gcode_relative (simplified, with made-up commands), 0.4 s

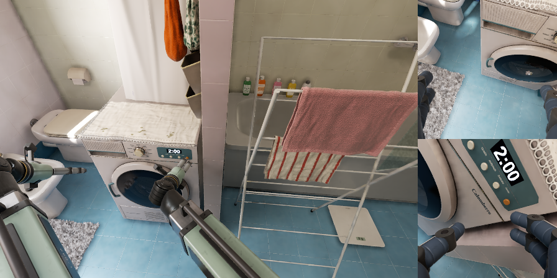R 605 80 654, 81 -14 -57, 40 -58 71, 55, tips 0 -37 145, 12 36 146, -12 36 146. L 512 468 775, 61 4 -79, 9 -100 2, 126, tips 0 75 145, 12 -74 147, -12 -74 147. Camera 43 -3 1327, 74 -4 -67, -5 -100 0

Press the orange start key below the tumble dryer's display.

T1 G91 G1 X5.8 Y-0.9 Z-12.3 A0.0 B0.0 C0.0 S55.9
